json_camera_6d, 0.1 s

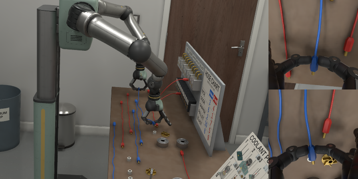R 101 182 1831, -1 93 37, 95 -10 28, 8, tips 0 -16 128, 23 85 142, 0 9 128, -23 85 142. L 33 9 2283, -3 94 35, -100 -3 -2, 8, tips 0 16 128, 23 -89 140, 0 -9 128, -23 -89 140. Base. Camera 818, 9 -94 -34
{"right": {"position": [0.101, 0.182, 1.831], "rotation": [-0.300, -0.354, 0.886, 0.954, -0.100, 0.283], "gripper": 0.008, "thumb": [0.000, -0.016, 0.128], "index": [0.023, 0.085, 0.142], "middle": [0.000, 0.009, 0.128], "ring": [-0.023, 0.085, 0.142]}, "left": {"position": [0.033, 0.009, 2.283], "rotation": [0.010, 0.349, -0.937, -0.999, -0.029, -0.022], "gripper": 0.008, "thumb": [0.000, 0.016, 0.128], "index": [0.023, -0.089, 0.140], "middle": [0.000, -0.009, 0.128], "ring": [-0.023, -0.089, 0.140]}, "base": [0.000, 0.000, 0.000]}

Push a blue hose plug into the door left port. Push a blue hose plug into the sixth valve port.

{"right": {"position": [0.096, 0.139, 1.820], "rotation": [-0.425, -0.393, 0.816, 0.903, -0.239, 0.356], "gripper": 0.000, "thumb": [0.000, 0.000, 0.117], "index": [0.023, 0.080, 0.144], "middle": [0.000, -0.013, 0.114], "ring": [-0.023, 0.088, 0.140]}, "left": {"position": [0.040, -0.030, 2.246], "rotation": [-0.140, 0.312, -0.940, -0.990, -0.041, 0.134], "gripper": 0.000, "thumb": [0.000, 0.000, 0.117], "index": [0.023, -0.087, 0.141], "middle": [0.000, 0.013, 0.114], "ring": [-0.023, -0.088, 0.141]}, "base": [0.000, 0.000, 0.000]}
